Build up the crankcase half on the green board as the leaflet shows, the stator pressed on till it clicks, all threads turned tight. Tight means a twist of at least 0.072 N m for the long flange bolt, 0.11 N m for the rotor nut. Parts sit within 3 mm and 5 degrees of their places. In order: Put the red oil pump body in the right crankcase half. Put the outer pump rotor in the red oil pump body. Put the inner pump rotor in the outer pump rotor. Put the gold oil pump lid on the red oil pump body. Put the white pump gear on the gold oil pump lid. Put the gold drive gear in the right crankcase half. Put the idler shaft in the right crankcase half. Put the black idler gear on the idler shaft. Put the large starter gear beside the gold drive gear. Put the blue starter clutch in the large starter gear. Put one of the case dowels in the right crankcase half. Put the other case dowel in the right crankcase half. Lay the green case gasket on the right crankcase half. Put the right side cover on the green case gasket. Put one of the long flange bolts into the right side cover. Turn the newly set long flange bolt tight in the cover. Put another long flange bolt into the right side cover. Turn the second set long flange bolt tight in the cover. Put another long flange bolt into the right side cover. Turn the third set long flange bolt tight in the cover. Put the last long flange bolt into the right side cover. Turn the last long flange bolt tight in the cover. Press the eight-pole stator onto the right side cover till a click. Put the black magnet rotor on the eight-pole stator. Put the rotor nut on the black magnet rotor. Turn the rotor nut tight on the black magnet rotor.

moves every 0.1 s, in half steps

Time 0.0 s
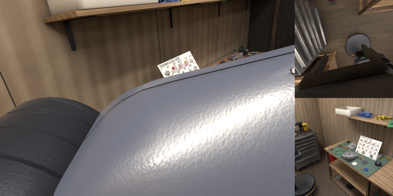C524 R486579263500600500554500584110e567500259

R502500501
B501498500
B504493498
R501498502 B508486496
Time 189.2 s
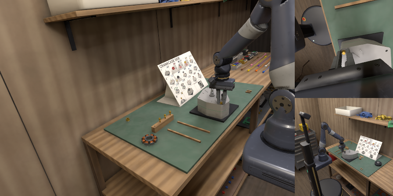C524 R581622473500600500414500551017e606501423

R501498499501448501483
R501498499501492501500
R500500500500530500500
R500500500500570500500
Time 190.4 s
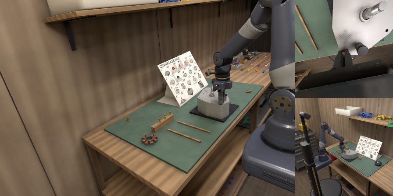C524 R581622473500600501570500571009e606501423

R500500500500616500500
R500500500500618500500
R500500500501620501500
R500500500501618501500
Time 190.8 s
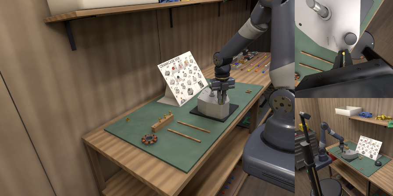C524 R581622473500600501599500489009e606501423

R500500500500620500500
R500500500499616501500
R500500500501616501500
R500500500500618500500
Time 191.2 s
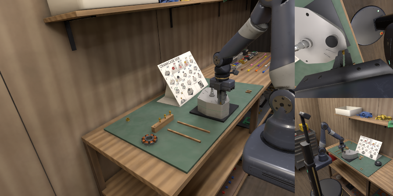C524 R581622473500600501554501416009e606501423

R500500500500620500500
R500500500501618501500
R500500500501620501500
R500500500500618500500
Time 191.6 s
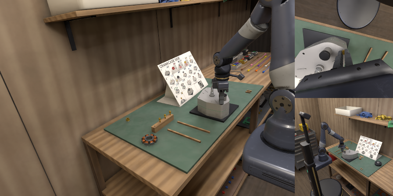C524 R581622473500600500468500405009e606501423

R500500500500612500500
R500500500500584500500
R500500500500548500510
R500500500500510500508
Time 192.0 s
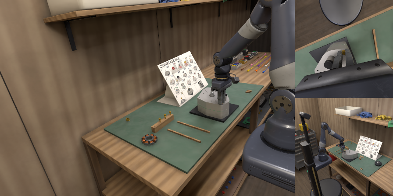C524 R581622473500600500425500434017e606501423

R500500500500472500500
R503500500500430500500
R503498500500398500500
R501498499500382500500
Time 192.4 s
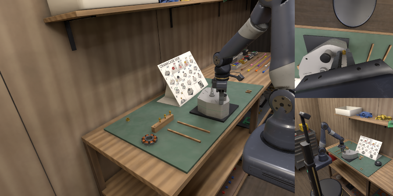C524 R581622473500600500474500404017e606501423

R500500500500382500500
R500500500500382500500
R500500500500382500500
R501500499500380500500
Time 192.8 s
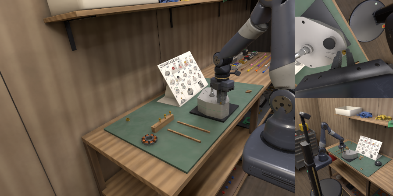C524 R581622473500600501559501420017e606501423

R501500499500382500500
R500498500500382500500
R500498500500382500500
R501500501500382500500
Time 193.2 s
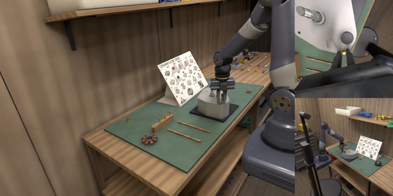C524 R581622473499600501600501496017e606501423

R503500500499382499500
R501500499499382499500
R500500500500382500500
R500500500500380500500
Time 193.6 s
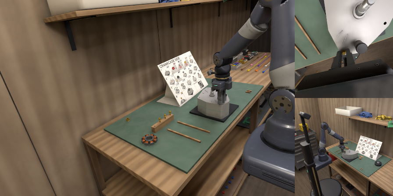C524 R581622473500600500574500568017e606501423

R500500500500382500500
R500500500500382500500
R500498500500382500500
R500498500500382500500
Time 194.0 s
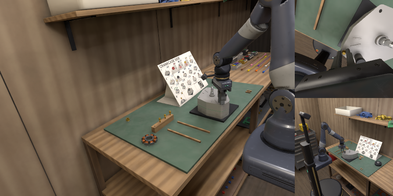C524 R581622473500600500482500598017e606501423

R501500501501382501500
R503500500500382500500
R501500499500388500500
R500500500500414500500
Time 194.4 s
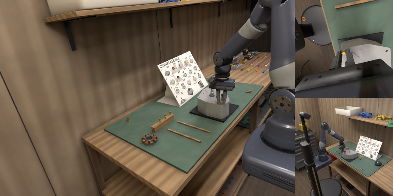C524 R581622473499600500414499551017e606501423

R500500500500446500500
R500498500500476500500
hold
hold
hold
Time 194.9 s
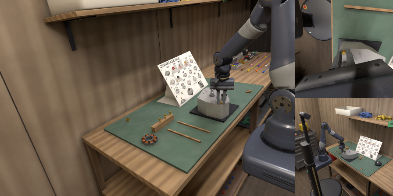C524 R581622473500600500407500536017e606501423

R501500499500516500483
R501500499500538500500
R500500500500568500500
R500500500500596500500
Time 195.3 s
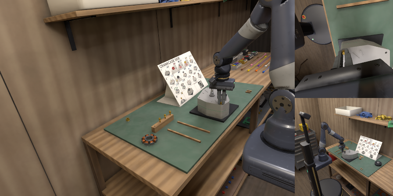C524 R581622473500600500421500562009e606501423

R500500500500608500500
R500500500500610500500
R500500500500612500500
R500500500500612500500
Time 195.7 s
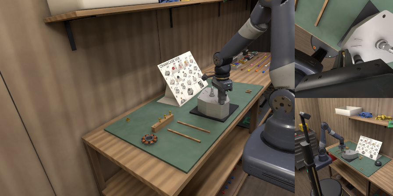C524 R581622473500600500492500600009e606501423

R500500500500612500500
R500500500500612500500
R500500500500610500500
R500500500500610500500
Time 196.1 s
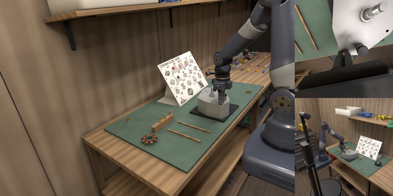C524 R581622473500600500562500579009e606501423

R500500500500610500500
R500500500500612500500
R500500500500610500500
R500500500500612500500
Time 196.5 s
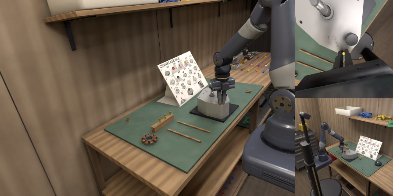C524 R581622473500600500600500496009e606501423

R500500500500610500500
R500500500500610500500
R500500500500612500500
R500500500501606501500
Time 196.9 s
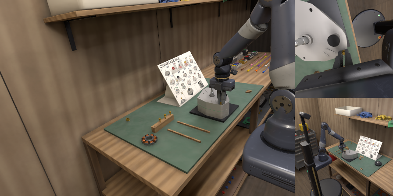C524 R581622473500600500564500423009e606501423

R500500500501582501500
R500500500500550500500
R500500500500526500500
R500500500500510500500
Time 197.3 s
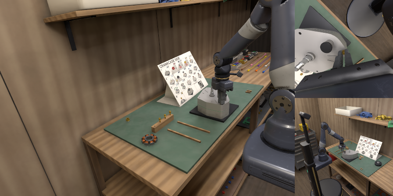C524 R581622473500600500528501404009e606501423

hold
hold
R500500500500502500510
R500500500500502500508
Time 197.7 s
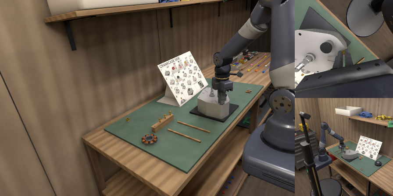C524 R581622473500600501525501403014e606501423

hold
hold
R500488500
R497466500
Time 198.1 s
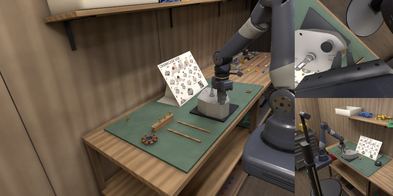C524 R580620473500600500525501403017e606500422

R472460499500498500513
R435474497
R405490497
R388498496500498500500
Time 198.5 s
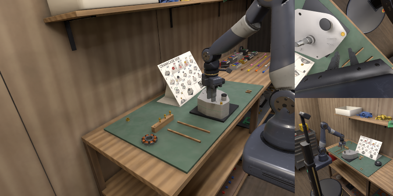C524 R568615472500600501526501403030e603501421

R386502496
R380502496499498501500
R383500496500498503500
R384500498500498503500
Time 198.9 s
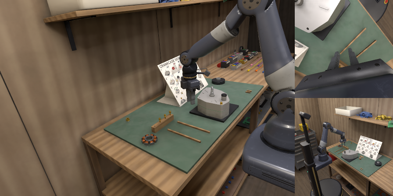C524 R542615472500600500527500404030e590505427

R384502498
R380502496500498500500
R384504495500496500500
R394508497
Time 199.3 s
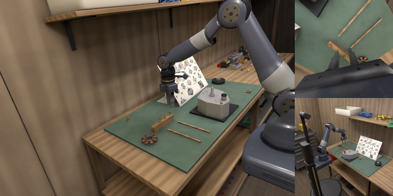C524 R513616471500600500530500404030e575513431

R411516497500498503500
R438528497
R463536498
R482538501
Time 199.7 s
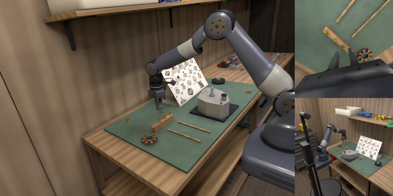C524 R500622470500600500530500405030e563522433

R493528501
R500512500
R504502499
hold
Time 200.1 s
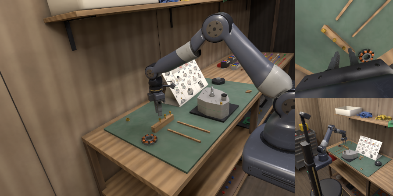C524 R499626470500600500530500405030e562524434

hold
hold
hold
R503496500
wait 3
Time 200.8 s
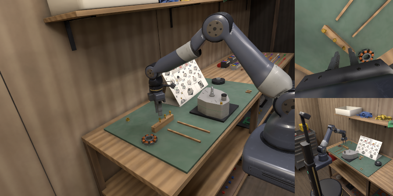C524 R499625470499600500530500405030e562523434

R503518500500502500500
R504538499
R504540499
R501526499
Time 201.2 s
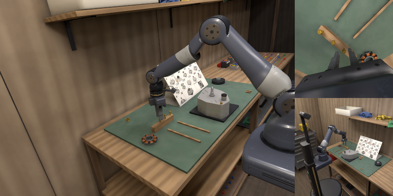C524 R499632470500600500529500404030e560526435

R501512499
hold
R503498500
R503498500500500500470
hold
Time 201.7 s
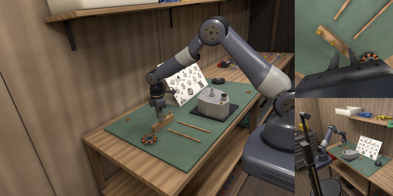C524 R499634470500600500529500404025e559527436

hold
hold
hold
hold
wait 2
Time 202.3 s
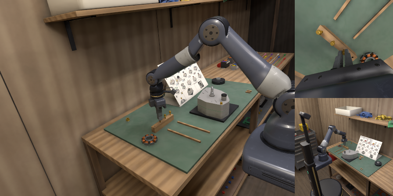C524 R499634470500600500529500404009e559527436

R503476500
R503452500
R503436500
R506432503500494500500
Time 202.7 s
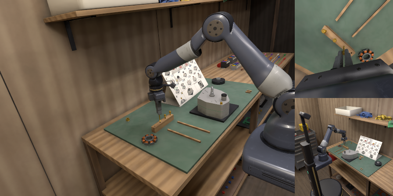C524 R500623470500600500530500405009e562523434

R519438512500474500500
R533448521500454500500
R541464530500442500500
R545478532500434500500
